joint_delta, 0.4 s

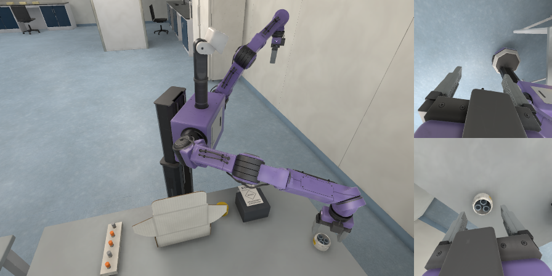R joints 110 25 40 50 -22 -88 129, 657 -312 81, 0 0 -100, -100 6 0, 79. L joints 153 -11 -80 74 84 -140 -14, 333 500 472, 0 0 -100, 0 -100 0, 94. Torso joints 675. Base. Camera 360 -870 867, -25 76 -60, 95 31 0

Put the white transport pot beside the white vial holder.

R450487490480488553473500 L500500500500500500499500 B500500500
